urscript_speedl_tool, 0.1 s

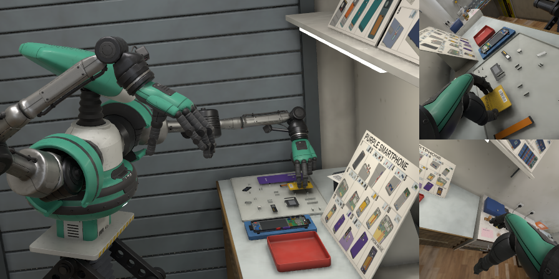R -87 349 1200, 0 100 0, 97 0 -25, 96, tips 15 -12 123, 21 106 124, 4 106 125, -13 107 122, -28 104 102. L 234 757 2097, 0 100 0, -5 0 100, 42, tips 15 -19 124, 23 -75 125, 6 -77 125, -10 -42 58, -22 -41 53. Base. Camera 1650, -2 27 96, 100 9 0

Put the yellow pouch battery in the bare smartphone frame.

speedl(in_tool([0.000, 0.000, 0.000, 0.00, 0.00, 0.00]), a=5) # right
rq_move(0) # right
set_thumb([0.000, 0.000, 0.000]) # right
set_index([0.000, 0.000, 0.000]) # right
set_middle([0.000, 0.000, 0.000]) # right
set_ring([0.000, 0.000, 0.000]) # right
set_little([0.000, 0.000, 0.000]) # right
speedl(in_tool([0.000, 0.000, 0.000, 0.00, 0.00, 0.00]), a=5) # left
rq_move(181) # left
set_thumb([0.000, 0.000, 0.000]) # left
set_index([0.000, 0.000, 0.000]) # left
set_middle([0.000, 0.000, 0.000]) # left
set_ring([0.000, 0.000, 0.000]) # left
set_little([0.000, 0.000, 0.000]) # left
set_base([0.000, 0.000, 0.00])
